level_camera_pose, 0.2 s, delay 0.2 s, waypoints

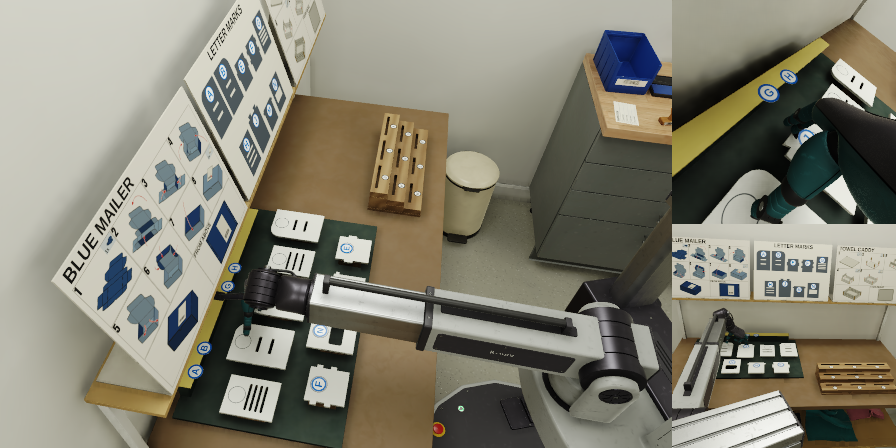R -182 1085 677, -19 97 -17, -4 16 99, 93, tips 15 -10 122, 24 104 119, 6 105 123, -9 31 78, -18 32 71. Base. Camera 1139, 2 75 67, 100 -3 0
R454771419481597483496516599093t500500500i500500500m500500500r500500500l500500500 B500500500

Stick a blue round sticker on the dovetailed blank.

R456771419481597483496516599093i500499500m500501499l501500500
